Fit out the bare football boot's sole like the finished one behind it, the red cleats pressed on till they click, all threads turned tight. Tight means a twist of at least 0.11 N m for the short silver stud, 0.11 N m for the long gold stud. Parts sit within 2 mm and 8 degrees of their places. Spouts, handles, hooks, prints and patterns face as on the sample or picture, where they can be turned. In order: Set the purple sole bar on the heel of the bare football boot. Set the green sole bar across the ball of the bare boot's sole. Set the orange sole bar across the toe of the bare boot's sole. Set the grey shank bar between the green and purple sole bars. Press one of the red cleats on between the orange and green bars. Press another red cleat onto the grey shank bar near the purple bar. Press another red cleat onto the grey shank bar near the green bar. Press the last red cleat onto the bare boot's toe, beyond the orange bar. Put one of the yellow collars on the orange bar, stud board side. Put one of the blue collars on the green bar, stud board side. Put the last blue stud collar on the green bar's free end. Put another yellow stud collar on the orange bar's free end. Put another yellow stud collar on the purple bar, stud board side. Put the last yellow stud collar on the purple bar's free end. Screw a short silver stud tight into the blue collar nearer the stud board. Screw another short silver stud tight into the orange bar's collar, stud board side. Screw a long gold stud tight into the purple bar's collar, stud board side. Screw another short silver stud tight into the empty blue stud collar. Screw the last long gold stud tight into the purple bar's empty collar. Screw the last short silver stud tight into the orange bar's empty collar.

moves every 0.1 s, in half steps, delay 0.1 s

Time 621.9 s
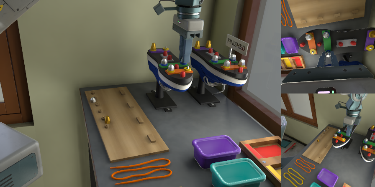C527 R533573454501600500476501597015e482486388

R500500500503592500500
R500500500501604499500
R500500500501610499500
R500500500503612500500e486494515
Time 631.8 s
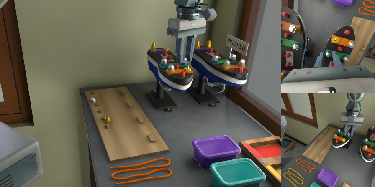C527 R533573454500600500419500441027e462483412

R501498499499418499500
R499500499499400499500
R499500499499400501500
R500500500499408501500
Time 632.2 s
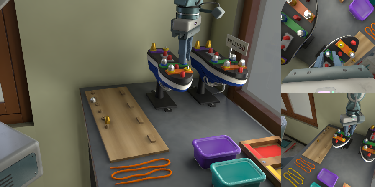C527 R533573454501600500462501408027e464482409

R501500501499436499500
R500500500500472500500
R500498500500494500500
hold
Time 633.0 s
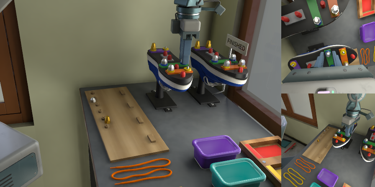C527 R534573454501600500508500400027e466482406

R488458495500488500500
R471462488500478500500
R450474480500470500496
R435492475499464501500
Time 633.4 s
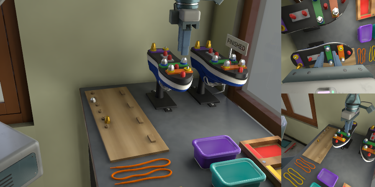C527 R531566452501600500517500401027e463477403

R431504474499462501500
R431516474500460500500
R431522474500460500500
R432526475499462501500
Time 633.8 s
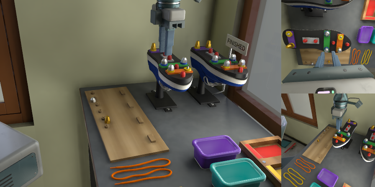C527 R516566447501600501543500410023e455467396

R435530475499462501500
R435534475500462500500
R436534474500462500500
R437538478499462501500
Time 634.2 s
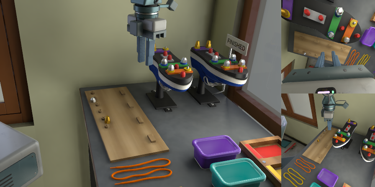C527 R502572441501600501567500426023e449462391

R440542478499462501500
R443546478500460500500
R446550479500460500500
R449554482500462500500
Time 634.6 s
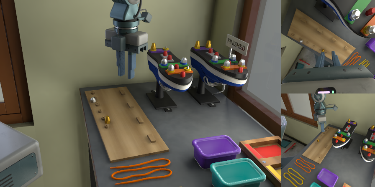C527 R489581436500600500586500449023e447460389

R453558483499462501500
R461562484499462501500
R470566487500462500500
R482562492500466500500
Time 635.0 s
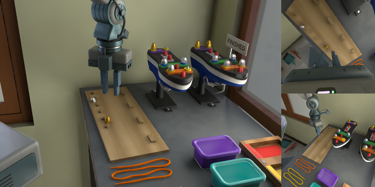C527 R479594432500600500597500476023e449462392

R493554495500472500500
R501540499500480500500
R503524500500488500500
R501512501
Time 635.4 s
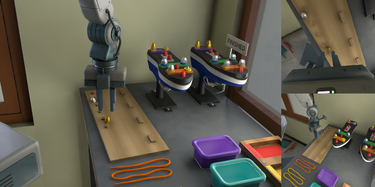C527 R477605431500600500600500497023e455467397

R500504500500498500500
hold
hold
R500500500
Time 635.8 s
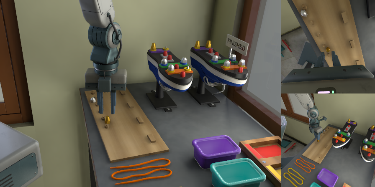C527 R477607431500600500600500500023e456468397

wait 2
R500500500500498500500
R500500500500490500500
R501502501499480499500
R500502503499472499500
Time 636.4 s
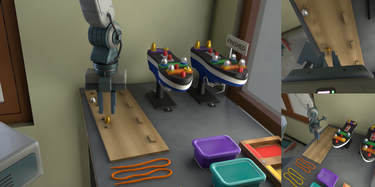C527 R477607431500600500600500505023e456469397

R500504503500470500500
R501506501501474499500
R500512503501478499500
R497518503500488500500
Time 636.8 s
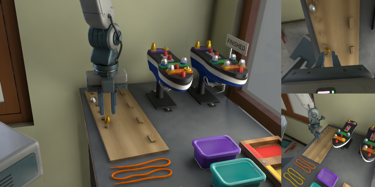C527 R477608431501600500597499525023e458469397

R500524500
R501526499
R500526500
R499520501
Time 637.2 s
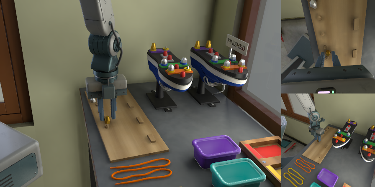C527 R477613431500600500596500528023e460472400

R501512501
hold
hold
R500500500500500500477
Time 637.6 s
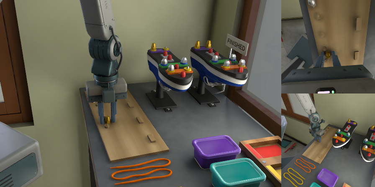C527 R477615432500600500596500528023e461475402

hold
hold
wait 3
R499490499
R500476500
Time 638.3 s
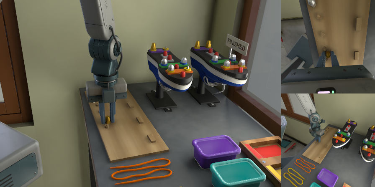C527 R477615432500600500596500528017e461475402

R503456503500496500500
R509440510500492500500
R521426527500490500500
R535418542500488500500
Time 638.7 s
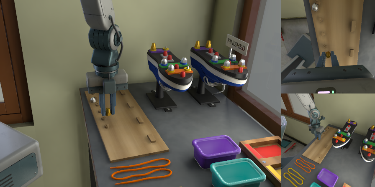C527 R478607433501600500595499531017e458469396

R545420553500486500500
R552426561500484500500
R556434565500484500500
R559438568500486500500
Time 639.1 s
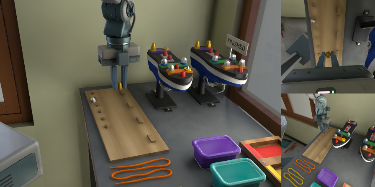C527 R487590444500600500592499540017e457466391

R560442573500486500500
R561444574500484500500
R562448576500484500500
R562452576499486499500
